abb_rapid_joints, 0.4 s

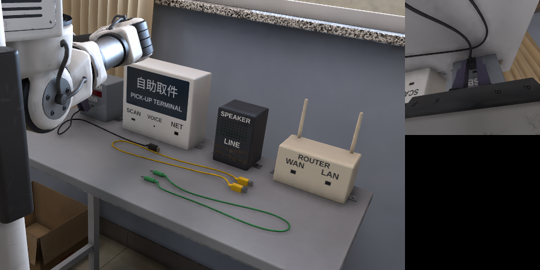R joints -19 94 -107 71 -106 71 -94, 715 510 54, 42 7 -90, -15 99 1, 17. Torso joints 628. Camera -66 -549 531, 74 55 -39, 62 -78 10
MoveAbsJ [-18.7,94.1,-107.4,70.6,-106.2,71.4,-93.6], vmax, fine, tool0;
g_MoveTo 16.7;
Set_torso [627.8];

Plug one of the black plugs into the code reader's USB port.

MoveAbsJ [-19.0,93.8,-107.4,68.4,-105.9,70.9,-95.4], vmax, fine, tool0;
g_MoveTo 8.8;
